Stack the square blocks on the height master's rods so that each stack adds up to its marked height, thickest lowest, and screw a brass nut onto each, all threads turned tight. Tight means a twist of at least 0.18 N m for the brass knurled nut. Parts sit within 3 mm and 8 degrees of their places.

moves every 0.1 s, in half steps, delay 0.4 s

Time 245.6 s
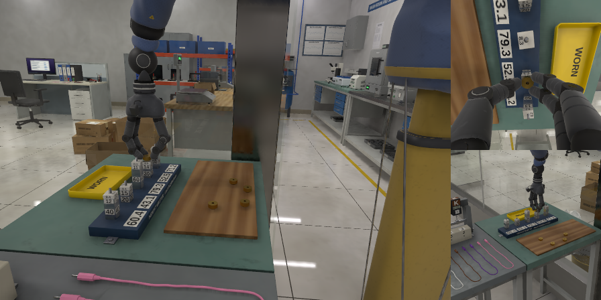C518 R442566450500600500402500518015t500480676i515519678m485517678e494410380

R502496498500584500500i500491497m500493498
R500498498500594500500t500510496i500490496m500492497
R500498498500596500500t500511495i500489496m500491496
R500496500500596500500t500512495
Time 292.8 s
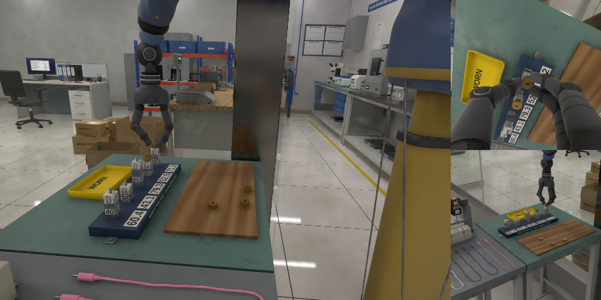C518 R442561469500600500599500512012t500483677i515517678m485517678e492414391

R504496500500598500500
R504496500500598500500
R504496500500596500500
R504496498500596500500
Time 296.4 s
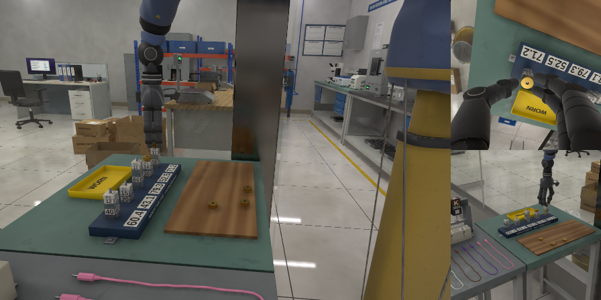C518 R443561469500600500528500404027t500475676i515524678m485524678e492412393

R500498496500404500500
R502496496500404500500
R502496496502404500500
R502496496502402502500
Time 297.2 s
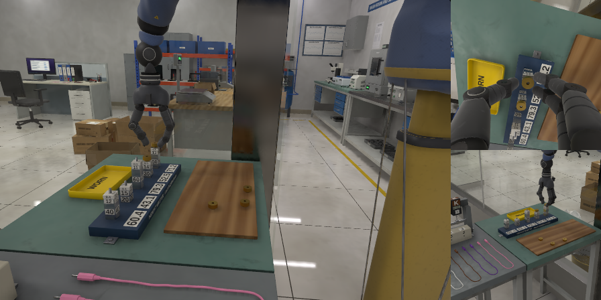C518 R442561469500600500599500515027t500475676i515524678m485524678e492414390

R506496499500404500500
R504496498500404500500
R504496500500404500500
R506496499500404500500
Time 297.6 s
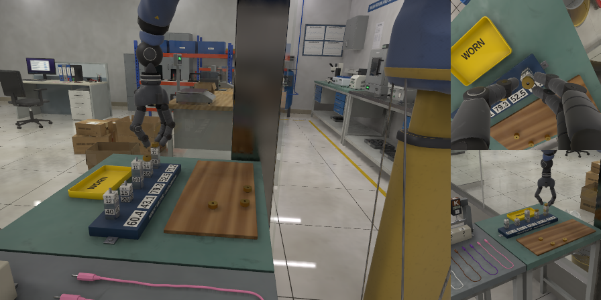C518 R443561468500600500564500577027t500475676i515524678m485524678e492415389

R506496501500404502500
R504496500500402502500
R504498500500402500500
R504496502500404500500
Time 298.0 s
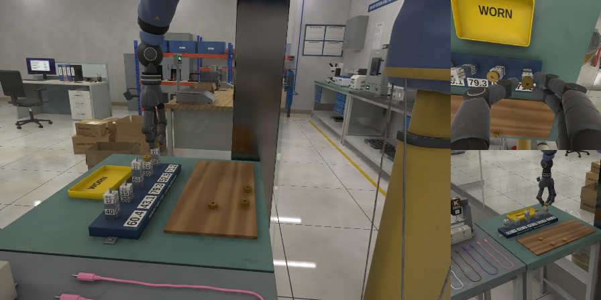C518 R443561468500600500497500600027t500475676i515524678m485524678e492415389

R504496502500404500500
R504498502502410500500
R504498502502420500500
R504496502500442500500t500504500i500495500m500494499
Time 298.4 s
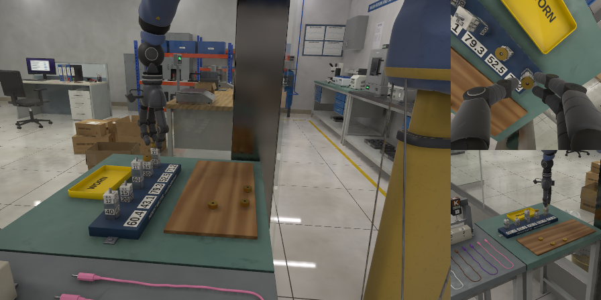C518 R444561468500600500431500572027t500475676i515524678m485524678e492416388

R504496500500472500500
Rt500504500
R502498498t500504500i500495500m500495500
Rt500504500i500495500
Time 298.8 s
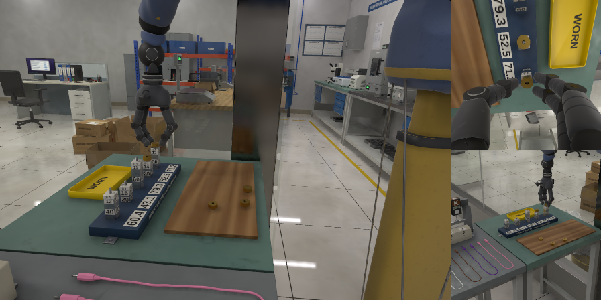C518 R444561469500600500402500518027t500475676i515524678m485524678e492417387

Rt500504500i500495500m500500501
Rt500501499i500499499m500499499
Rt500506497i500495497m500494497
Rt500508496i500493497m500492497
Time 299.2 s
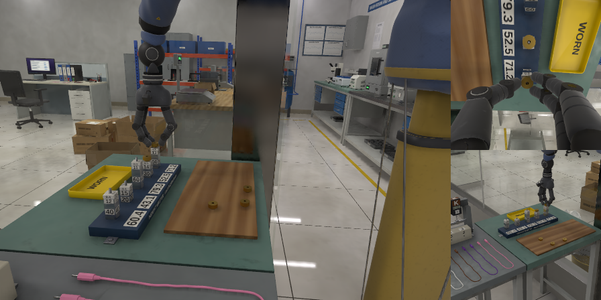C518 R444561469500600500401500511016t500480676i515518678m485518678e492417387

Rt500508497i500494498m500493498
R502496500500512500500i500494498
R502496498500538500500
R502496498500564500500t500508497
R502496498498584500500t500509497i500493498m500493498
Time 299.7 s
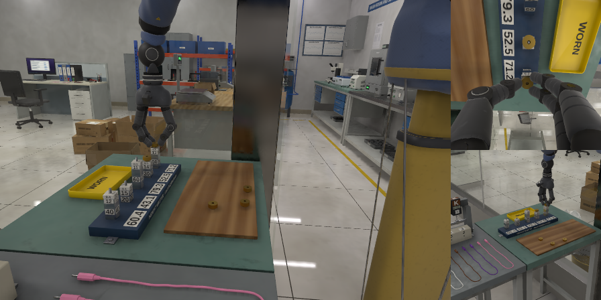C518 R444561469500600500401500511013t500482676i515517677m485517677e492417387

R500496498498594502500t500510496i500492497m500491497e497502514
R500496498500596500500t500511496i500491497m500490496
R500496498500596500500
R500498498500598500500t500512496
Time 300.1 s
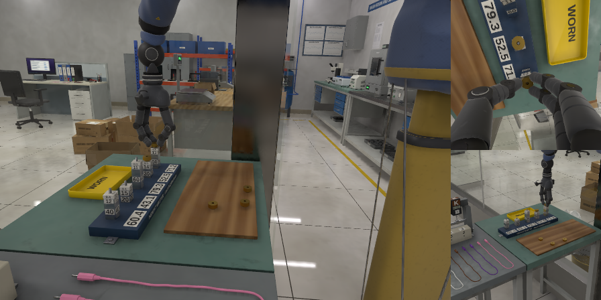C518 R444561469500600500410500544012t500482676i515517677m485517678e492417387

R500498498500598500500
R500498498500596500500
R498498498500596500500
R498498500500596500500
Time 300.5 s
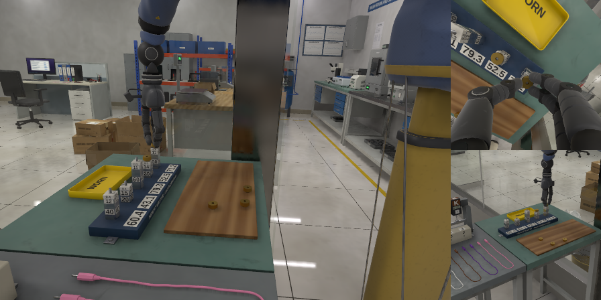C518 R443561468500600500470500596011t500482676i515515677m485516677e492415389

R500498500500596500500
R500498500500598500500
R500498500500598500500
R500500500500596500500
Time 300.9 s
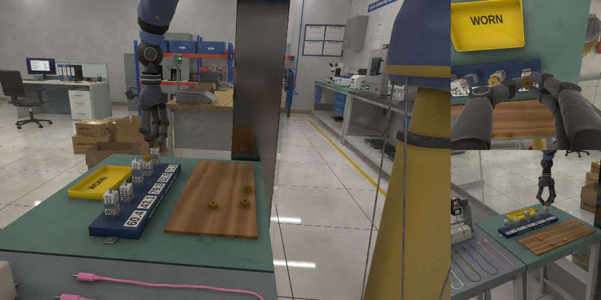C518 R443561468500600500541500591011t500483676i515515677m485516678e492415389

R500500500500596500500
R502498502500596500500
R502498502500596500500
R502500500500598500500e499504514
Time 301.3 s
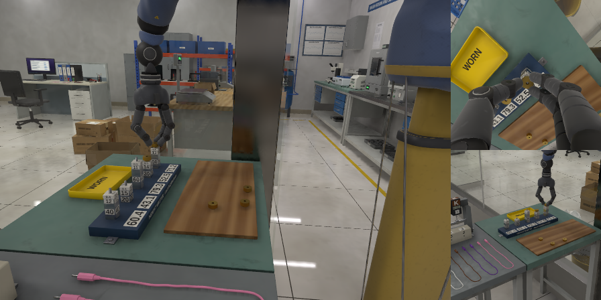C518 R442561469500600500587500549011t500483676i515516677m485516678e492415390

R502498500500598500500
R504498500500602500500
R502500500500600500500
R504498500500596500500
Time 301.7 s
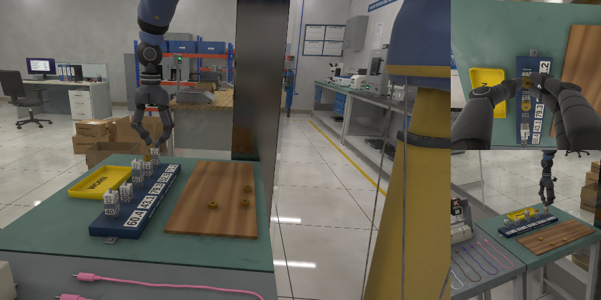C518 R442561469500600500598500480011t500483676i515516677m485517678e492415390

R504498500500596502500
R504500500500596502500
R504498500498596500500
R504498500498598500500
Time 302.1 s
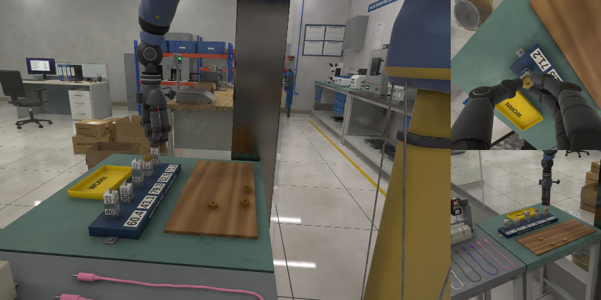C518 R443561470500600500559500420011t500483676i515516677m485516677e492413392

R504498500500598500500
R504498498500596500500
R502498498500586500500
R502498500500574500500
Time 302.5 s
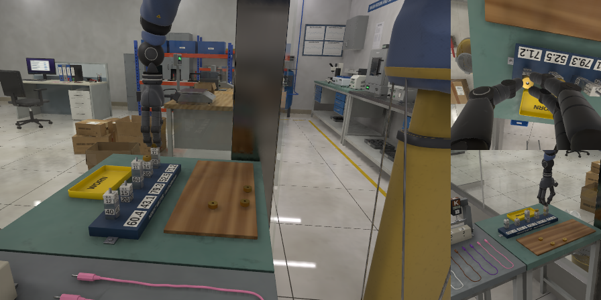C518 R443561470500600500492500400011t500483676i515516677m485516677e492412393

R502498500500546500500
R502498500500518500500
hold
hold
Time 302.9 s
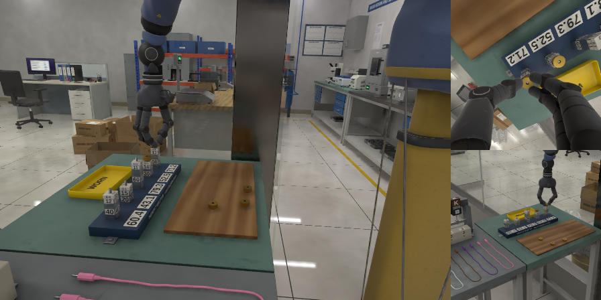C518 R444561469500600500431500427010t500483676i515516677m485516677e492410394

Rt500506498i500495499m500494498
Rt500501500i500499500m500499500
Rt500499500i500501500m500501500
Rt500498500i500503500m500503500
Rt500497500i500504500m500504500
Rt500495500i500506500m500505500
Rt500494500i500506500m500505500
Rt500496500i500505500
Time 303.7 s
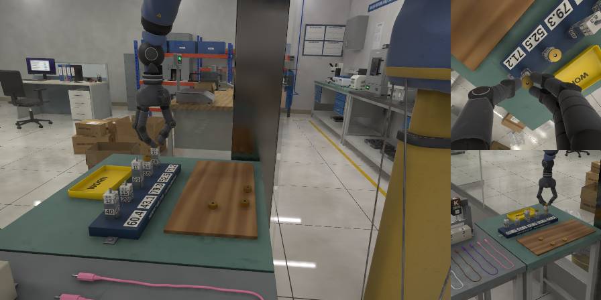C518 R444561469500600500422500438013t500481676i515517678m485517678e492409394

Ri500502500
hold
R502496500500490500500
R500498500500464500500
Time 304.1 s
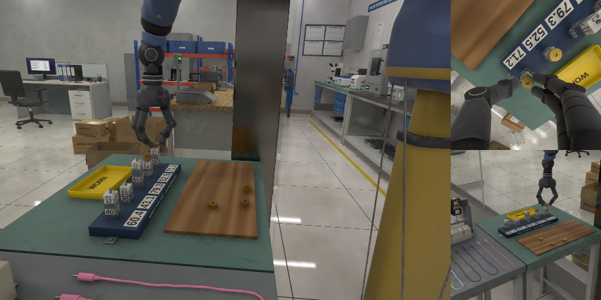C518 R444561470500600500422500438025t500476676i515523678m485523678e492409394

R500500502500438502500
R500498500500418502500
R500498498502408500500
R498496500502404500500
R498498498500402500500
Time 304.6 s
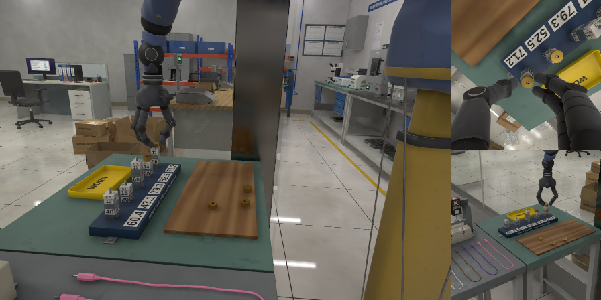C518 R444561470500600500430500429027t500475676i515524678m485524678e492410394

R500498498500404500500
R500498496500404500500
R500496496500404502500
R502496498500404502500
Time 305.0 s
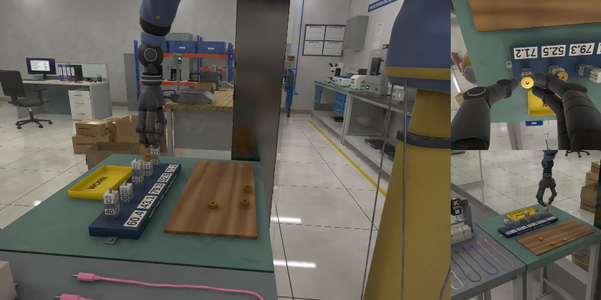C518 R443562470500600500488500401027t500475676i515524678m485524678e492412393

R502498496500404500500
R502496496502404500500
R502496494500404500500
R502496496500402500500
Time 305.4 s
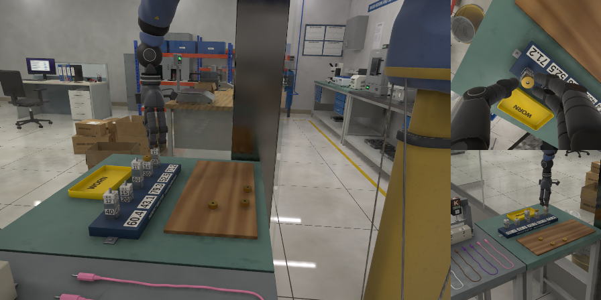C518 R442562469500600500557500418027t500475676i515524678m485524678e492413392

R504498496500402502500
R504496498500404502500
R504496498500404500500
R504496498502404500500
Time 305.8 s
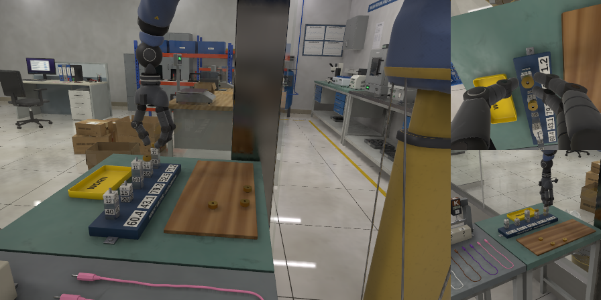C518 R442562469500600500597500476027t500475676i515524678m485524678e492414391

R504498498502404500500
R506496499500404500500
R506496499500402500500
R504496500500402500500
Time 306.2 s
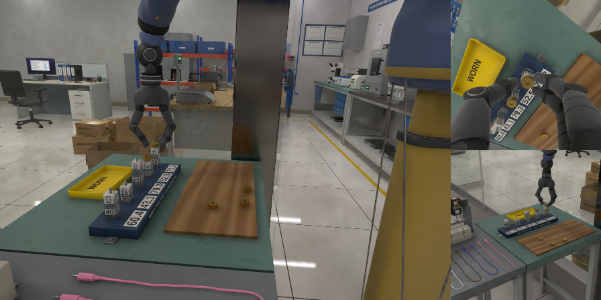C518 R442562468500600500589500546027t500475676i515524678m485524678e492415390

R504498500500404500500
R506496502500404500500
R506496501500404502500
R504496502500404502500
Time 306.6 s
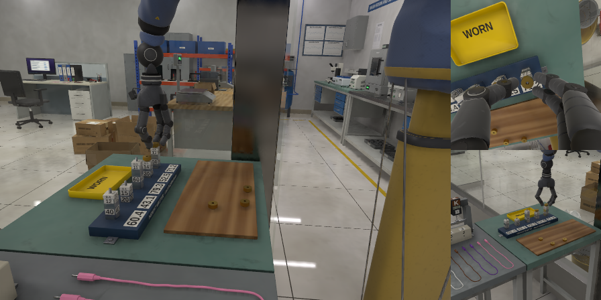C518 R443561468500600500536500593027t500475676i515524678m485524678e492415389

R504496502500404500500
R504498502500402500500
R504498502500402500500
R504498502500414500500
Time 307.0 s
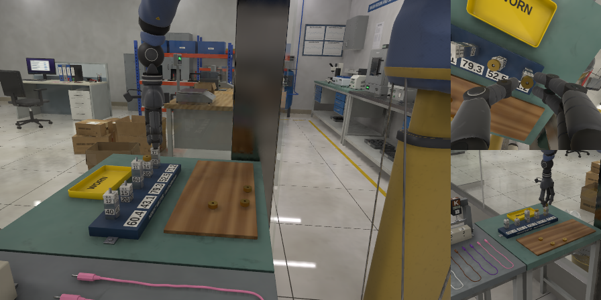C518 R444561468500600500465500594027t500475676i515524678m485524678e492416388

R502496502502426500500t500501500m500499500
R502498500500452500500t500504500i500496500m500496500
R502498500500480500500
Rt500504500i500496500m500496500
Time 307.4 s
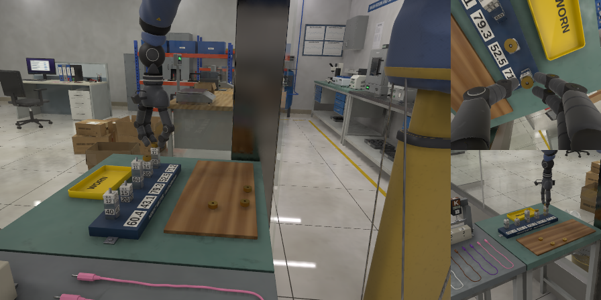C518 R444561469500600500412500547027t500475676i515524678m485524678e492417388

Rt500504500i500496500m500496500
Rt500504500i500496500m500496500
Rt500499500i500496500m500496500
Ri500501500m500496500
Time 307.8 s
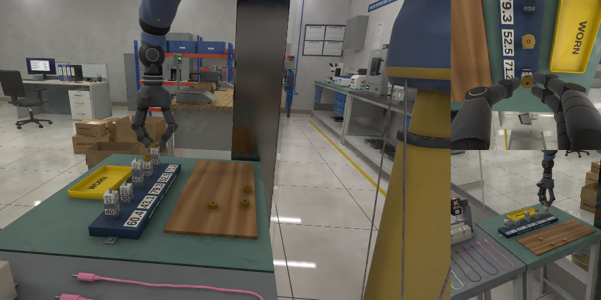C518 R444562469500600500401500511021t500478676i515522678m485521678e492418388

Rm500496500
R504496500t500503499i500498499m500499499
Rt500512496i500491497m500494497
Rt500515495i500488496m500491496
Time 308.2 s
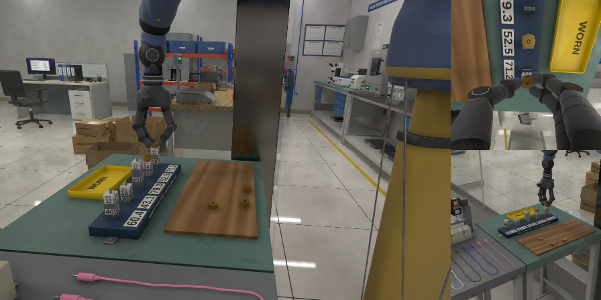C518 R444562469500600500401500511016t500479677i515519678m485517678e492418388

Rt500512496
R502496498500520500500t500513495i500488496m500489496
R502496498500546500500t500515493i500486495m500488495
R502496498500570500500t500516493m500487495
R502496496500586500500t500518492i500484494m500486494
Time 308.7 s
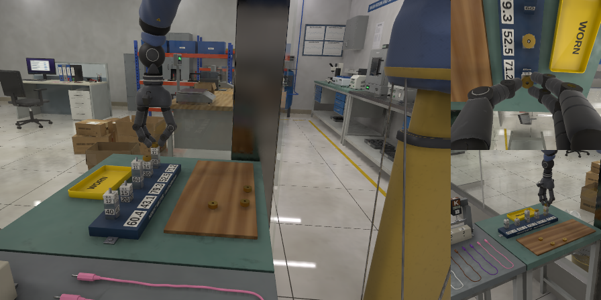C518 R444562469500600500401500511012t500482676i515518678m485515677e492418388

R500496496500594500500t500521490i500482493m500484493e499496512
R500496496500596500500t500522490i500481493m500483493
R500496496500600500500
R498496498500598502500
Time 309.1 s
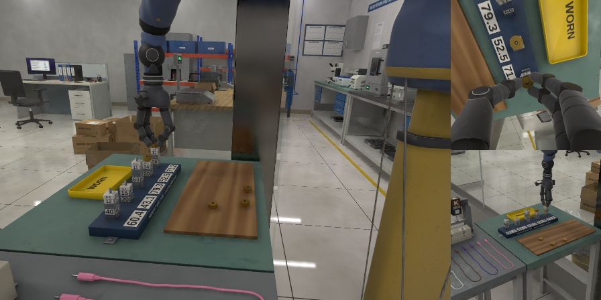C518 R444562469500600500413500549011t500482676i515517677m485514677e492417388

R498496498500596502500
R498496498500596500500
R498496498500596500500
R498496498500596500500
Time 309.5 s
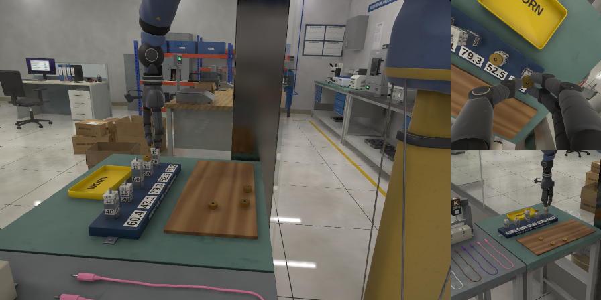C518 R444562468500600500465500594011t500482676i515517678m485514677e492415389

R498496500500596500500
R498496500500596500500
R498496500500596500500
R498498500500596500500
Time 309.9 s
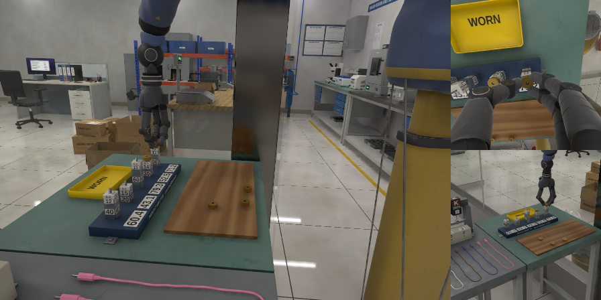C518 R443562468500600500536500593011t500483676i515517678m485514677e492414389

R498498502500596500500
R498496502500596502500
R500496502500594502500
R500496502500594500500
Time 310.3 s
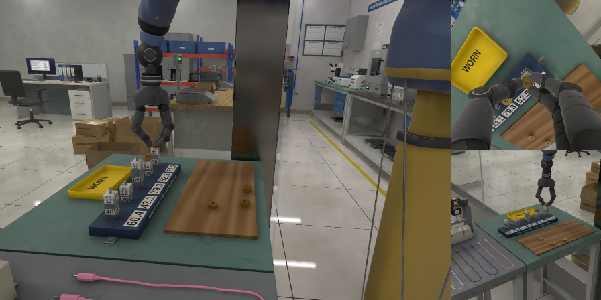C518 R443562468500600500589500546010t500483676i515517678m485514677e492414390

R500498502500596500500i500480492
R502496502500596500500
R502496502500596500500
R502498502500596500500
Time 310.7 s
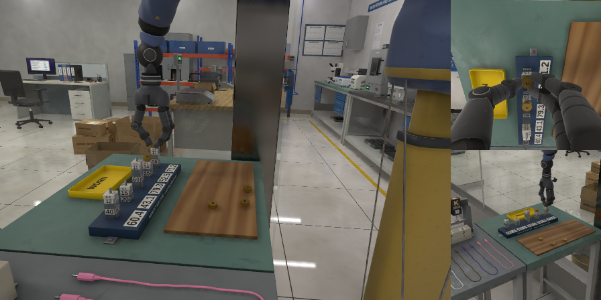C518 R442562469500600500597500477010t500483676i515517678m485514677e492413391

R504496502500596502500
R504496502500584502500
R502496502498568500500
R502496500498560500500
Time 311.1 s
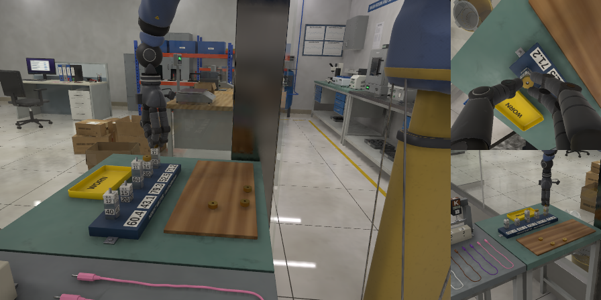C518 R442562469500600500558500419010t500483676i515517678m485514677e492413392

R502496500500556500500e498520496
R502496500500556500500
R502496500500556500500
R502496500500556500500
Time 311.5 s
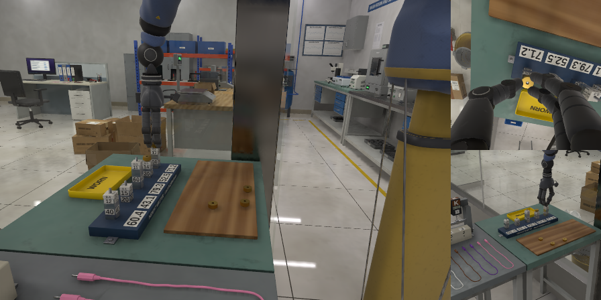C518 R443562470500600500499500400011t500483676i515517678m485515677e492412393

R502496500500556500500
R502496500500540502500
R502498500500518502500
hold
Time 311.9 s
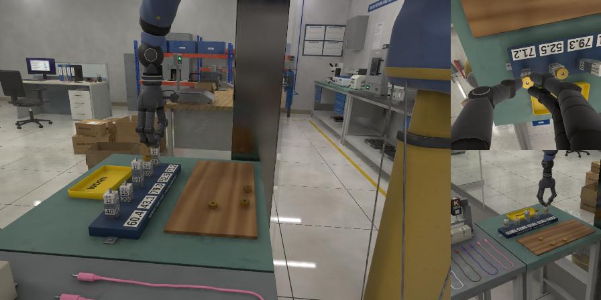C518 R443562470500600500464500407011t500483676i515517678m485515678e492413392

hold
Rt500514494i500488495m500487495
Rt500503499i500497499m500497499
Rt500499500i500501500m500501500
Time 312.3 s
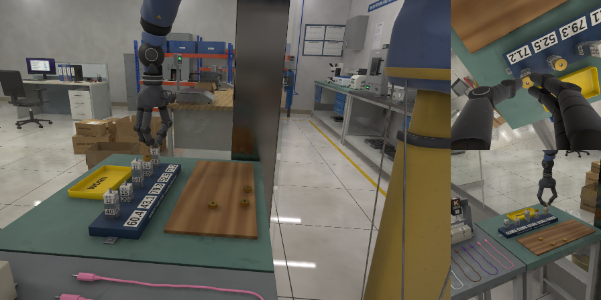C518 R443562470500600500445500417011t500483676i515516678m485516678e492412392

Rt500498500i500502500m500502500
R500498502t500497500i500503500m500503500
R502498502500502500500t500495500i500505500m500506500
Rt500492500i500507499m500507500
Rt500495500i500506499
Ri500503500
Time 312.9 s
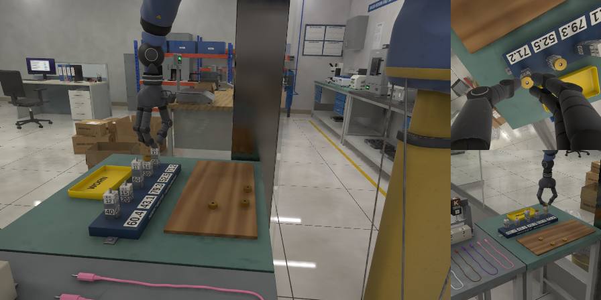C518 R443561470500600500444500417017t500480676i515519678m485518678e492412392

R502496498
R502492498
R502482498i500499500
R504470498
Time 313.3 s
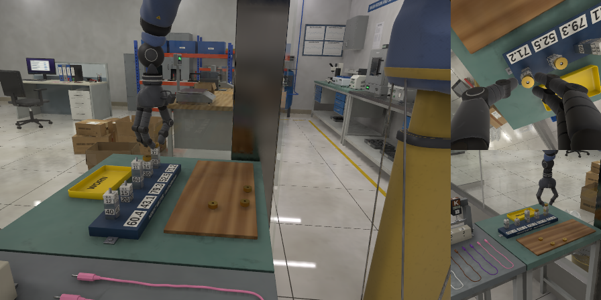C518 R443562470500600500443500418030t500473676i515526678m485525678e492412393

R506462499500496500500
R512462495500488500500
R527476488500474500500
R544492482500456500500
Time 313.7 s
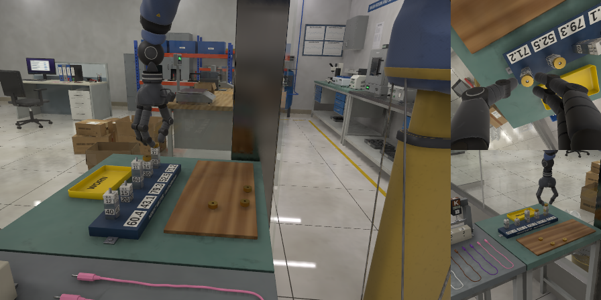C518 R443560470500600500443500418030t500473676i515526678m485525678e492411392

R558502473500438500500
R569506468500426500500
R575510464500420500500
R577512464502418498500
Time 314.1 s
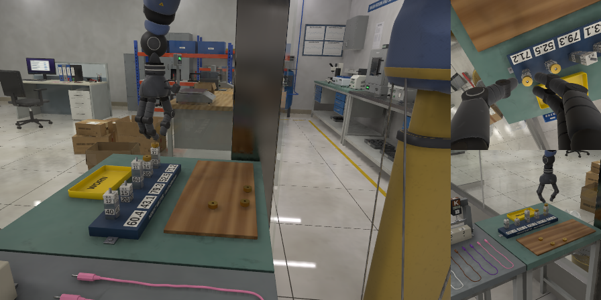C518 R447554468500600500456500410030t500473676i515526678m485525678e493405390

R577514464502416498500
R579514465500414500500
R581516465500414500500
R579518463500414498500
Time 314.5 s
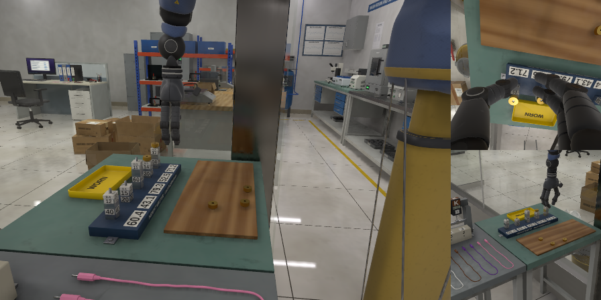C518 R462556461499600500510500400030t500473676i515526678m485525678e495398385

R579518465502414498500
R579520465500414500500
R581520465500412500500
R581522463500412500500
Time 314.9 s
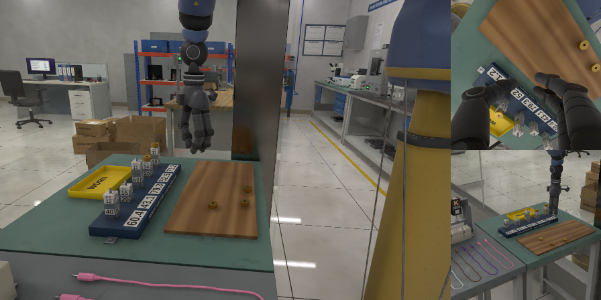C518 R478560453499600500567500426030t500473676i515526678m485525678e497394380

R581522463500412500500
R583524465502412498500
R575524468502420498500
R562522473500432500500
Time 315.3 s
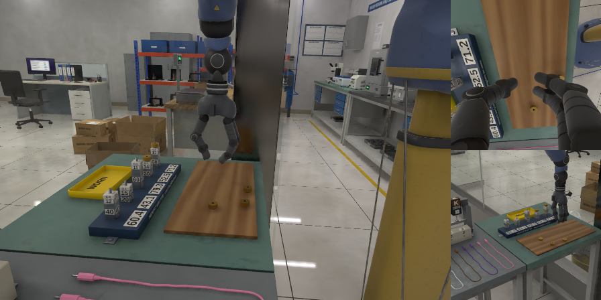C518 R495565445499600500598501482030t500473676i515526678m485525678e498394376

R546520480498450500500
R529516488500470500500
R516510495500484498500
hold
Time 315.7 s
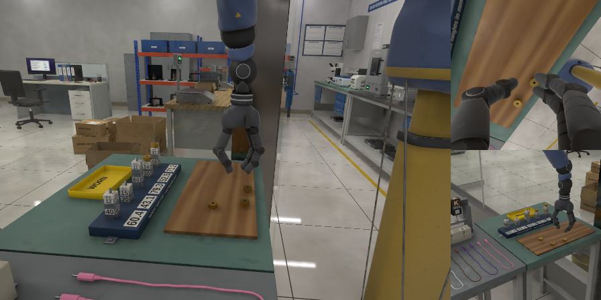C518 R512570437500600500591500542030t500473676i515526678m485525678e498395374

hold
hold
hold
hold
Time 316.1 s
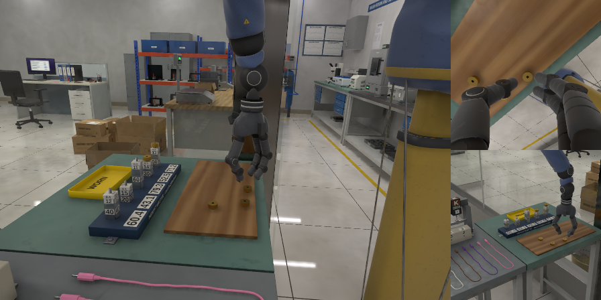C518 R517574435500600500580500561030t500473676i515526678m485525678e497397375

R502498502
hold
R502498502
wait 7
R502512502
R504526502500500502500
R504534502
R502532502
